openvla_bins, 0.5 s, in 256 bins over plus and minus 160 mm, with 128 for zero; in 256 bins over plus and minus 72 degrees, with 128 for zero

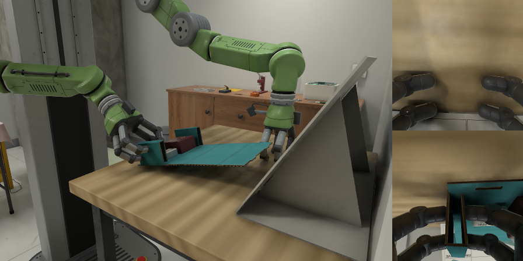R -108 59 622, 65 73 -23, 55 -24 80, 13, tips 18 -16 128, 18 13 129, -18 14 129, -18 -15 130. L 216 77 697, -1 96 27, 56 -22 80, 48, tips 18 32 131, 18 -31 130, -18 -32 130, -18 32 131. Base. Camera 262, 1 -96 -27

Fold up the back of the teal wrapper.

130 130 127 130 128 132 0 128 127 129 128 128 129 128 128 128 128 128 128 112 116 123 128 128 128 97 128 128 128 128 128 128 128 128 128 128 128 128 128 128 128
